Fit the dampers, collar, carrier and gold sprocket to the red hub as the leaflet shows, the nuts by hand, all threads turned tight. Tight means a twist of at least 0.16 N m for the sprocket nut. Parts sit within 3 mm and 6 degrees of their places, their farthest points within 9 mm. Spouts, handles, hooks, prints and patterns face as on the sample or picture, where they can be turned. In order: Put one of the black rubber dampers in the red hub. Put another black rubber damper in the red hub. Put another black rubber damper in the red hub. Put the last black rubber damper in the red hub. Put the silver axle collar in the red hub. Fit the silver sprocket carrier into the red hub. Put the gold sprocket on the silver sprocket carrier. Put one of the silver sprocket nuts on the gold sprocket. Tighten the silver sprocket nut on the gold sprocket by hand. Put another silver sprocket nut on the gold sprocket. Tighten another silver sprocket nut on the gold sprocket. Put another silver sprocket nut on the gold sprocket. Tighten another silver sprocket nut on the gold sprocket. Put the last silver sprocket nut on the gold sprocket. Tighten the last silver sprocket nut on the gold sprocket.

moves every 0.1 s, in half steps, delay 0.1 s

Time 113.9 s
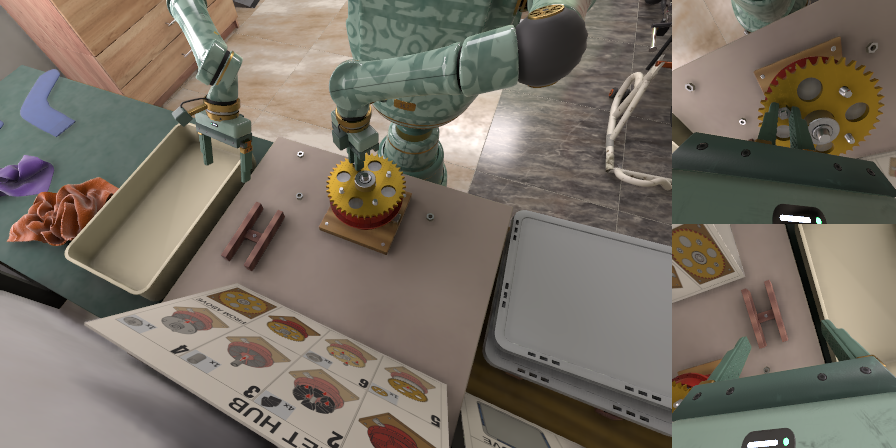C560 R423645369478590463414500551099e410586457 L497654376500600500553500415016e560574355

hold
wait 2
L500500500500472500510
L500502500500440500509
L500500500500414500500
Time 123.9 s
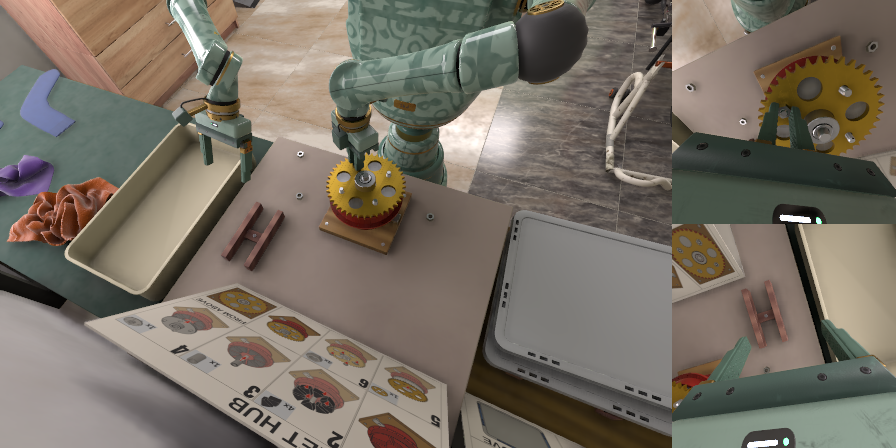C560 R423645369478590463414500551099e410586457 L496654376500600500552500415016e560572355

hold
L500500502500470500510
L500502502500438500500
L500502500500414500500
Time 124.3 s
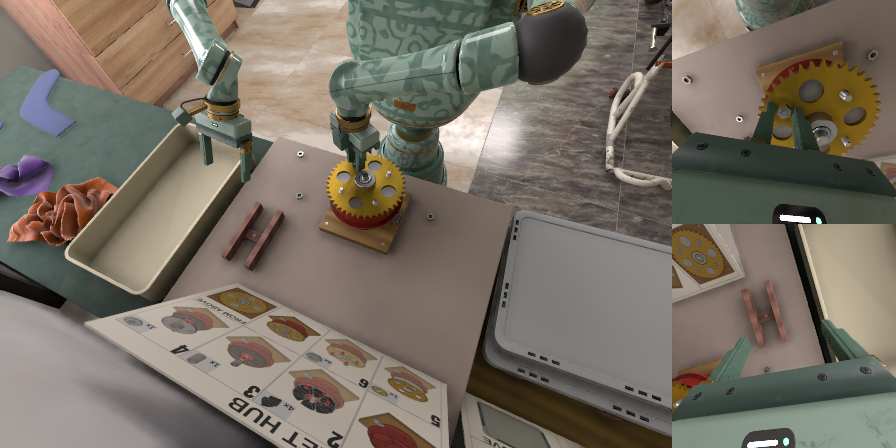C560 R423645369478590463414500551099e410586457 L496654376500600500576500435026e560573355

L500500500500398500500
L502498500500392500500
L502498500500390500500
L500498502500390500500
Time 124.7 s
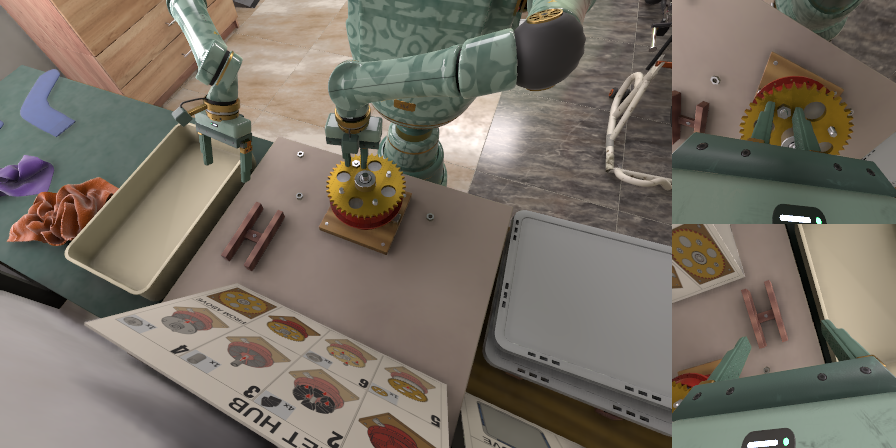C560 R423645369478590463414500551099e410586457 L496654376500600500600500499026e560575354

L500498502500388500500
L502498500500388500500
L502498500500388500500
L502500500500386500500
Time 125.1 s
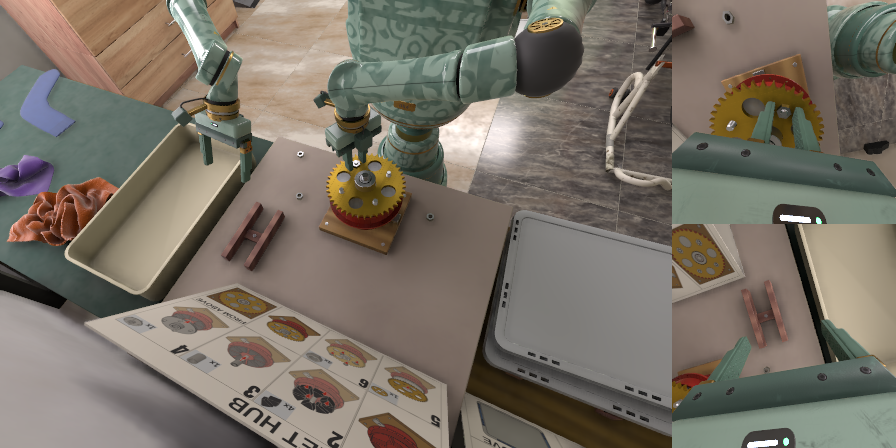C560 R423645369478590463414500551099e410586457 L496654376501600501568499573026e561578353

L502500500498388500500
L500498502498390500500
L500498502500390502500
L500500500500388502500
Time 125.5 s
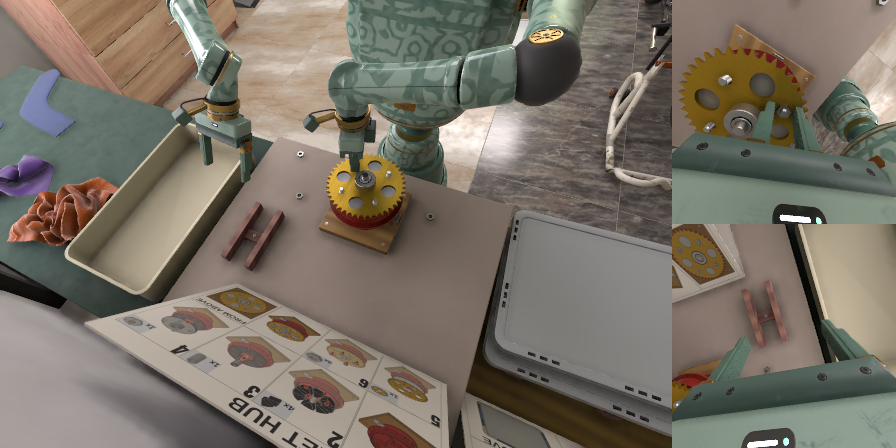C560 R423645369478590463414500551099e410586457 L496654376500600500480500598026e562581353

L502500500500388500500e505526495
L500500500500390500500
L500500500500388500500
L500498502500388500500
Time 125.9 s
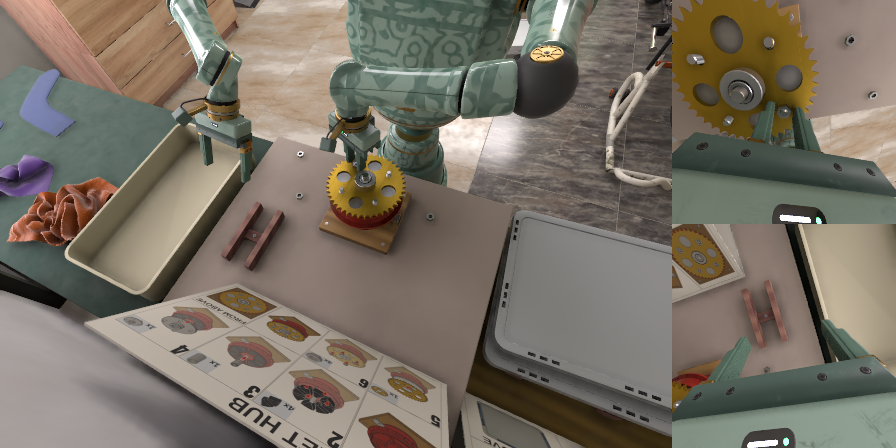C560 R423645369478590463414500551099e410586457 L496654375500600501420500560026e563586352

L502498502500390500500
L502500502500408500500
L500500500500434500474
L500500500500484500500
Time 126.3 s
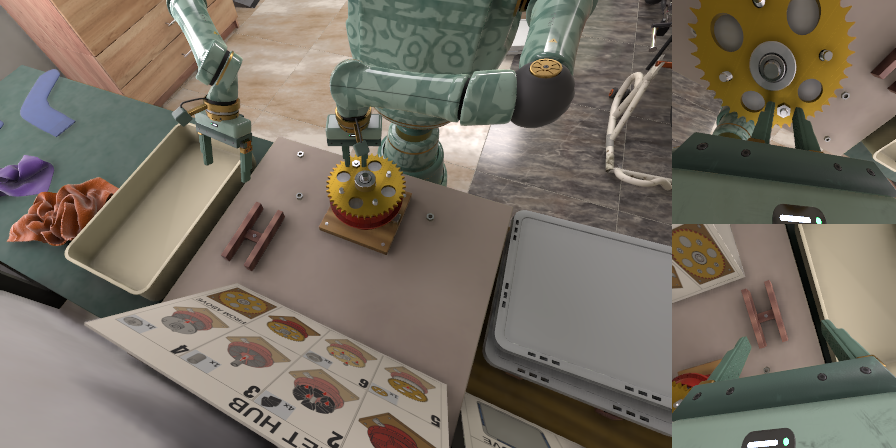C560 R423645369478590463414500551099e410586457 L497654376500600501400500495017e563591351

L500498500500532500500
L500498500500562500500
L500500500500574500500
L500500500498578500500
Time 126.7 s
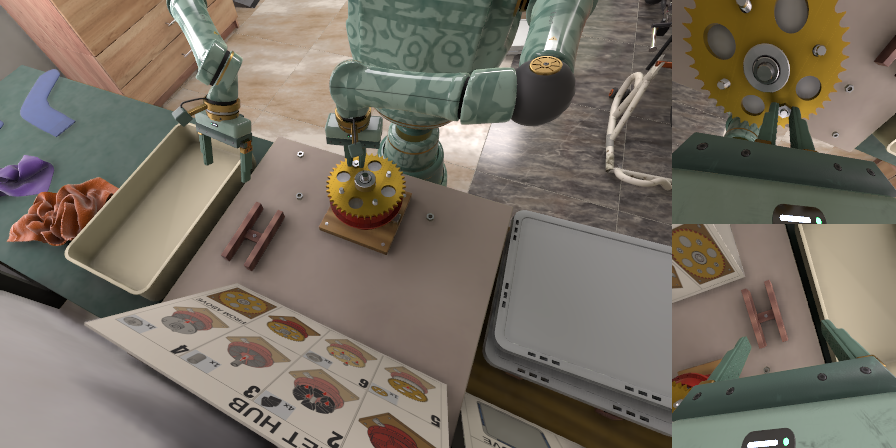C560 R423645369478590463414500551099e410586457 L497654376500600501405500533016e563588352

L500500500500490500500
hold
hold
hold
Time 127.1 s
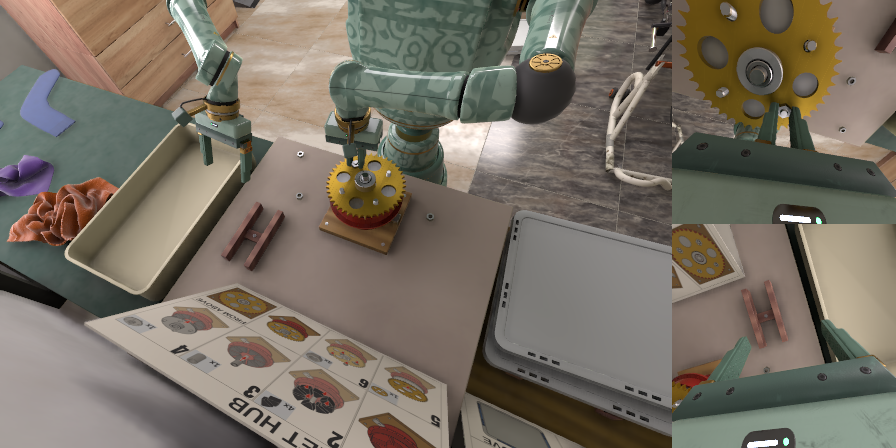C560 R423645369478590463414500551099e410586457 L496654376500600501405500530016e563588352

hold
L502500500500506500500
L502500500498514500500
L502500500498514500500
hold
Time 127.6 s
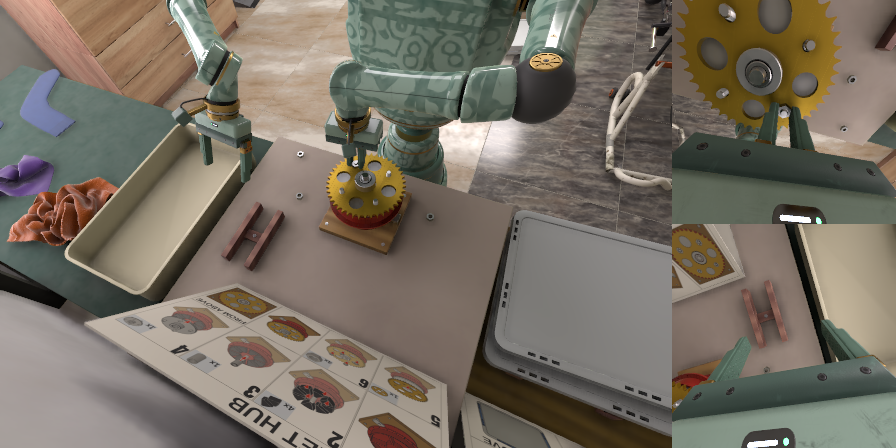C560 R423645369478590463414500551099e410586457 L497654376500600500406500535016e563587352

hold
L500500500500502500510
hold
R502498500 L500496502
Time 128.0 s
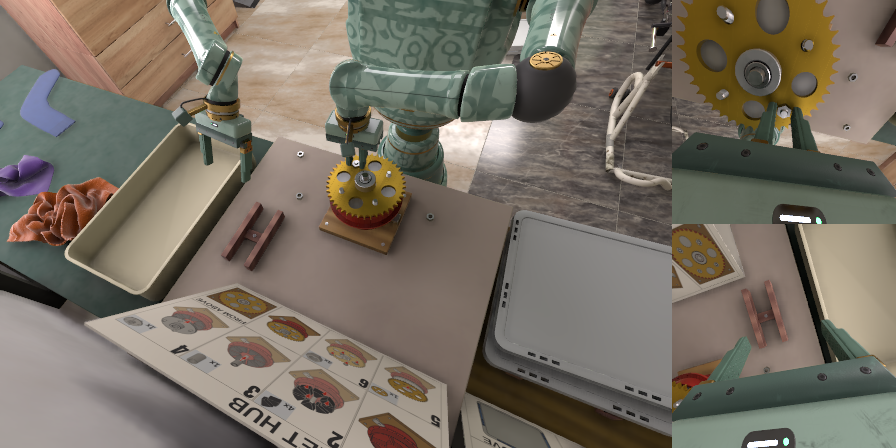C560 R423645369478590463414500551099e410586457 L497654375500600500407500536026e563588352

R511490504502494500500 L502476502
R525488507506486499460 L502452498498502502500
R548522514516468499460 L511428488493500503500
R571562520524450501460 L522412472491498502514
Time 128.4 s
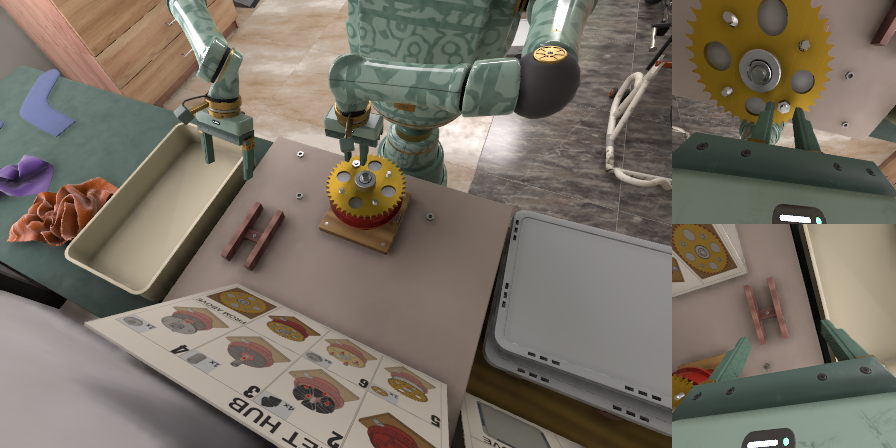C560 R427644370481592464410498544069e411585455 L497647375500600499407500537026e565581351

R585584525531436500471 L544424443489498504500
R590590530537426499500 L564446421487500506500
R586586529535428499500 L575474407485500505500
R579582526533434498500 L580492402485498505500
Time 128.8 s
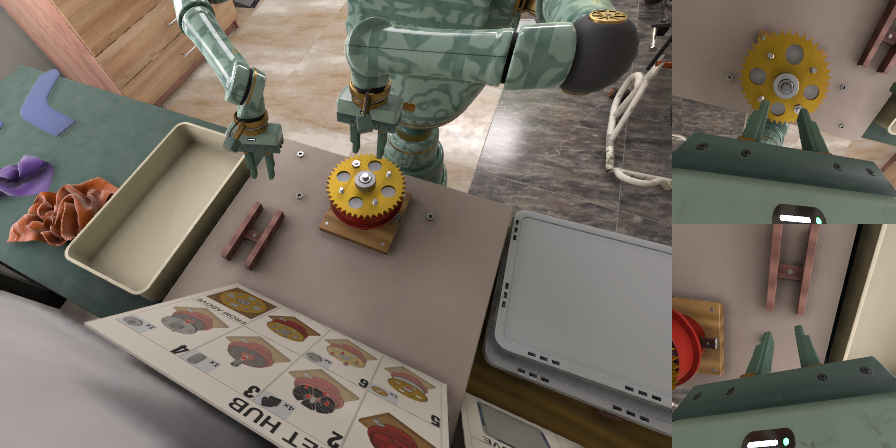C560 R445662376495598482400494495031e414590445 L507633362496599490407499536040e581572348

R557576521527446497500 L581498400485498505500
R532566514519460498500 L580498402483500505500
R515548507510476500500 L580498404483498505500
R505534505504490499500 L580498402482498507500
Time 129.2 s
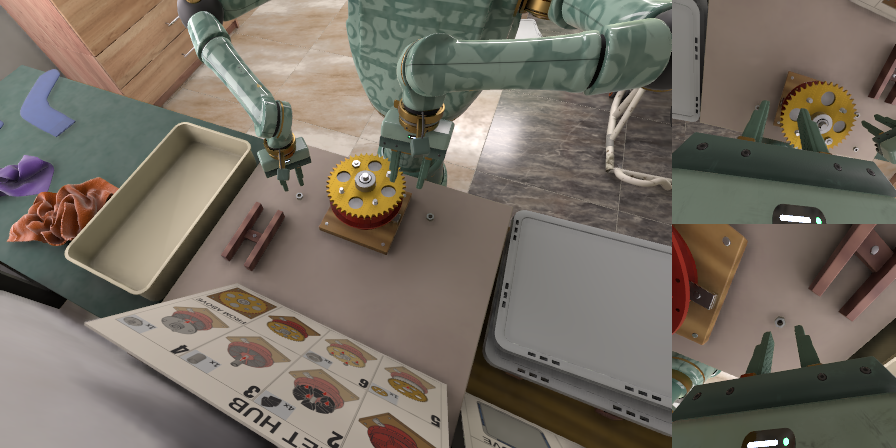C560 R456679380499600500409499458031e419596435 L527632338491597477406500535040e603572347

L578498401482498507500
R500504500500500500500 L578500403485498505500
L575506409485500505500
L567518419487500504500
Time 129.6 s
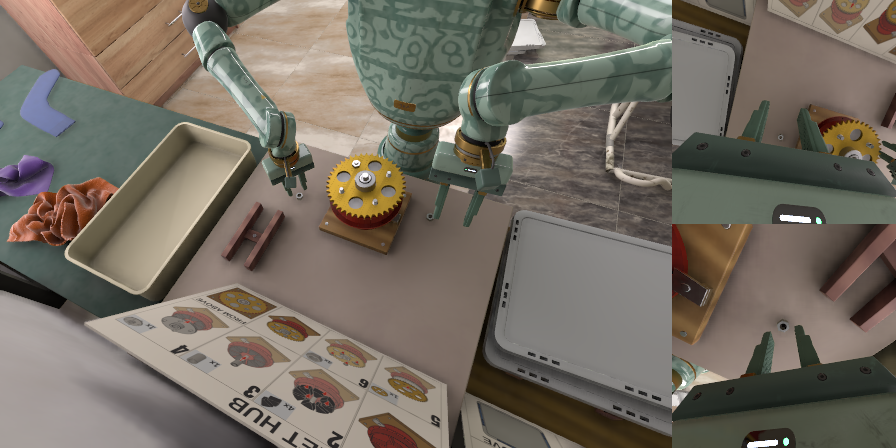C560 R456681380500600500410500457031e420597435 L542632319487594467406499534040e621576351

L546538444489498504500
L522552472491498502500
L508546489494500501500
L500532498496500501500
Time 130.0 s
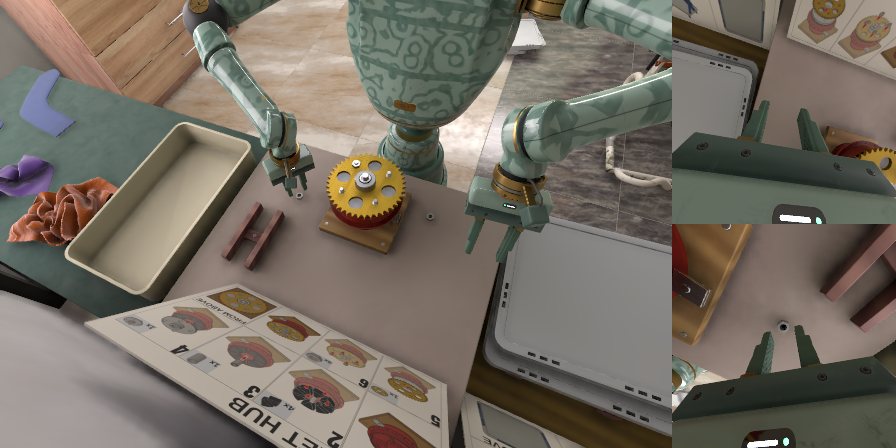C560 R456681380500600500410500457031e420597435 L551642308485591460406500534040e627582352

L500516502
hold
hold
hold
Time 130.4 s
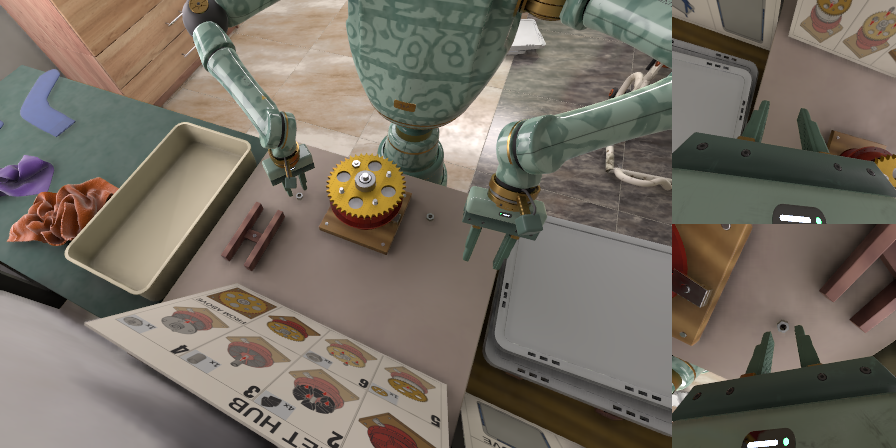C560 R456681380500600500410500457031e420597435 L551644309485590459406500534040e627583352

R502512500500504500500
R502526500500508500500
R502530500500508500500
R502524502
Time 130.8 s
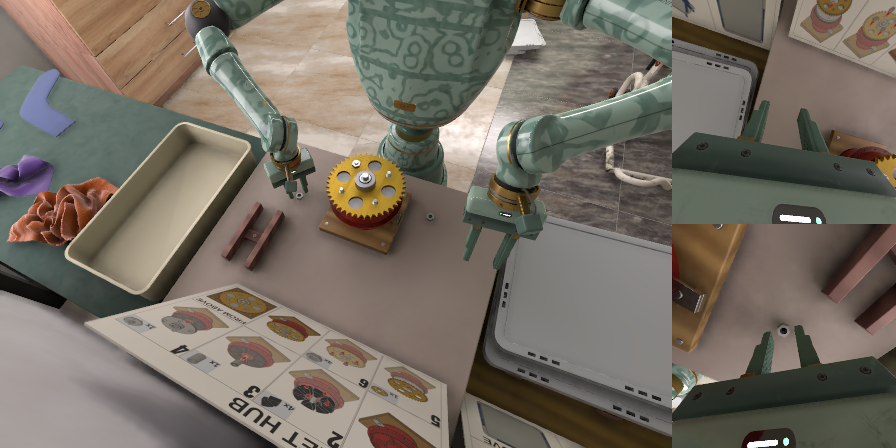C560 R456685380500600501408500461031e420600434 L551644309485590459406500534040e627583352

R502520502498502500500
R500516500
R500510500
hold
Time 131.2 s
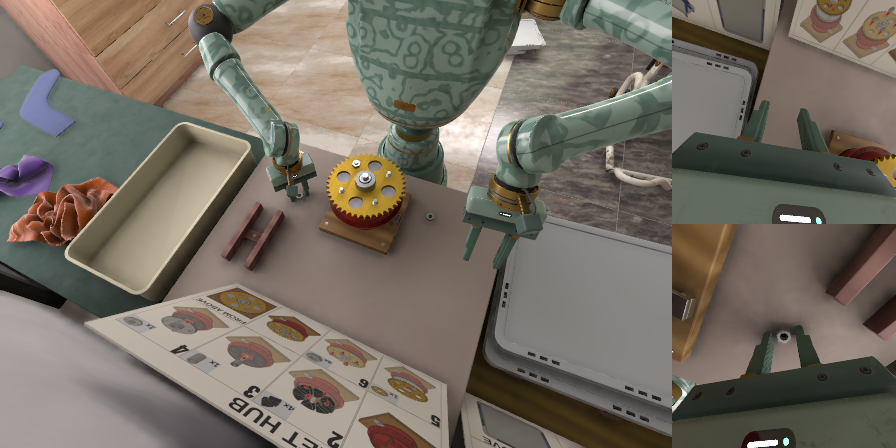C560 R456688380500600500408500462031e421602434 L551644309485590459406499534040e627583352

R500506500500500500470
hold
hold
hold
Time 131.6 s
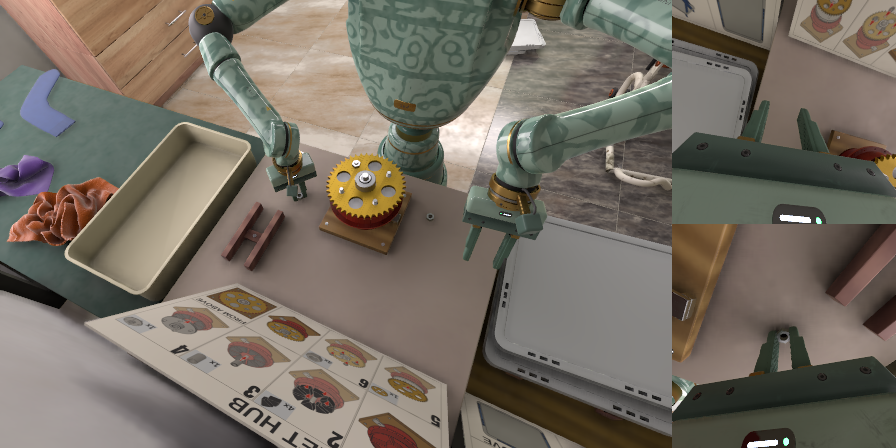C560 R456688380500600500408500462017e421602434 L551644309485590459406499534040e627583352

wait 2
R500484500500494500500
R500460500500484500500
R500426500500462500500
R502402502500440500500
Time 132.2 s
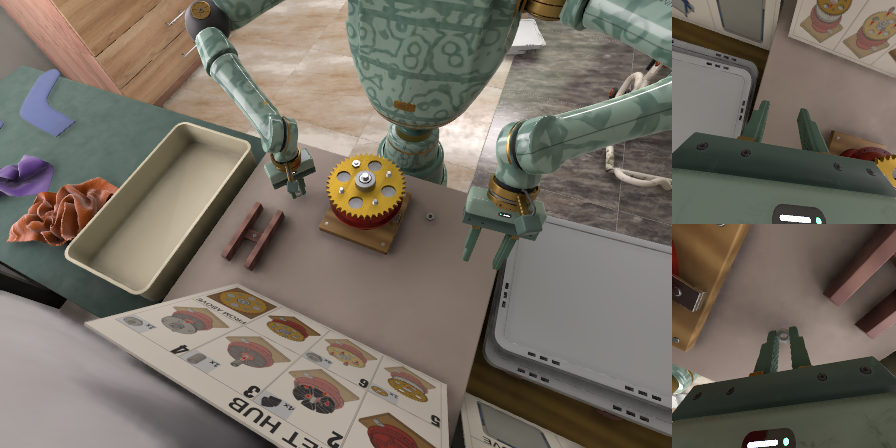C560 R456680380500600500414500448017e419596435 L551644308485590459406500534040e627583352

R508390500500422500500
R516388491502412502500
R533396478502406502500
R551412467502404500500
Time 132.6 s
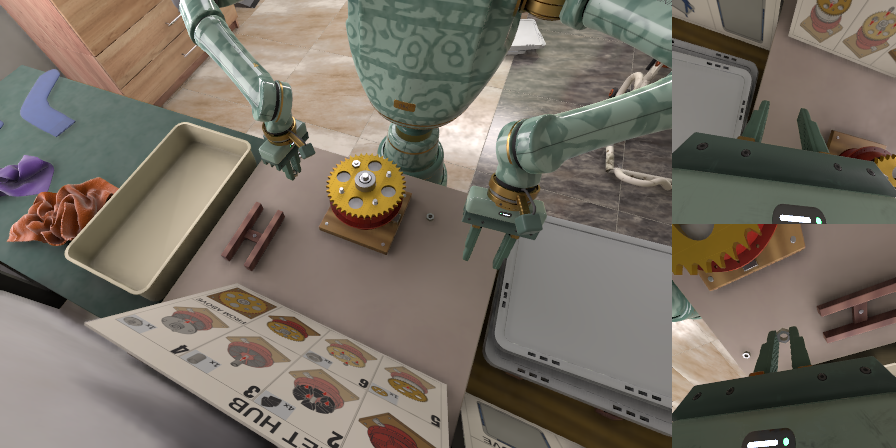C560 R460657377499600499462499408017e421580434 L551644309485590459406500534040e627583352

R565434458502406500500
R575452450500406500500
R584468445500404500500
R586480444498406500500
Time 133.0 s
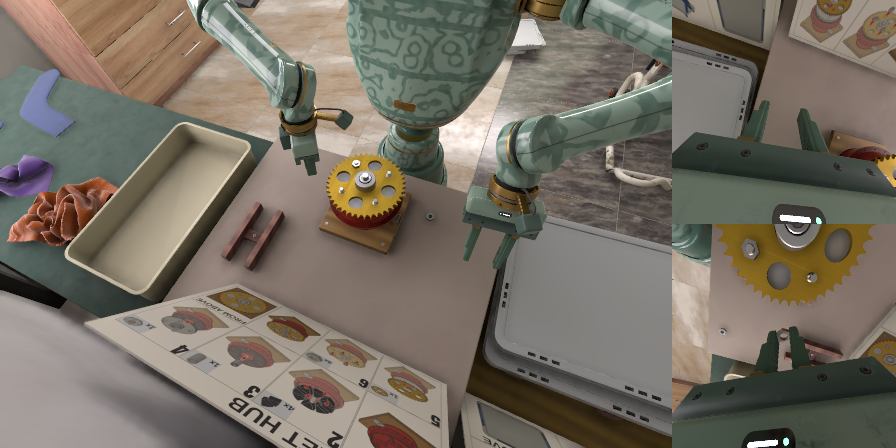C560 R478645365499600501539501408017e433572421 L551644309485590459406500534040e627583352

R589482440498406500500
R592482438498406500500
R592486438498410500500
R586492444498420500500
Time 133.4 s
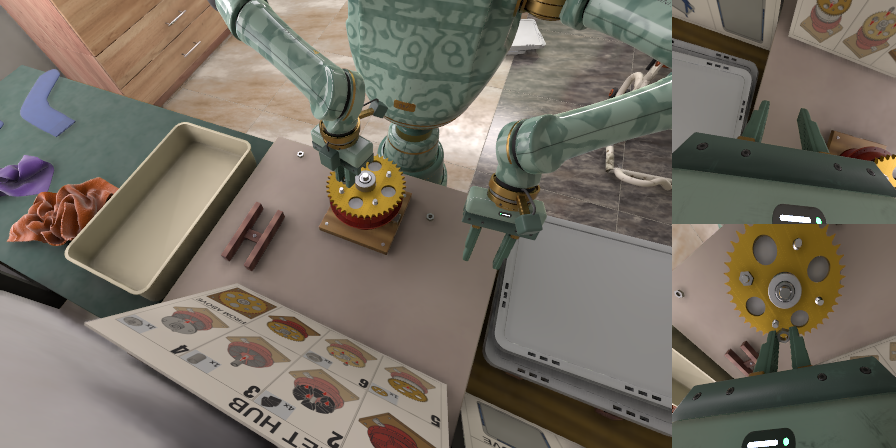C560 R497642352500600500588500453017e451571408 L551644309485590459406500534040e627583352

R563514459498438500500
R538536475498454500500
R516540489498472500500
R504530499500488500500
